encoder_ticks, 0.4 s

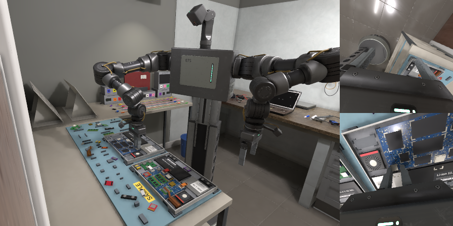R joints 80 33 -113 119 -68 -20 19, 392 -224 47, 0 0 -100, -42 -91 0, 22. L joints 106 51 -125 129 -66 -6 -122, 398 339 159, 0 0 -100, 97 -26 0, 110. Torso joints 823. Base. Camera 1182 363 570, -85 -42 -32, -46 89 5
2962,2423,758,3400,1273,1816,2260,22,3252,2629,627,3512,1297,1980,664,110,823,0,0,2048

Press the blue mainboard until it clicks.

2978,2551,738,3391,1312,1830,2115,22,3253,2630,627,3512,1297,1981,663,110,822,0,0,2048
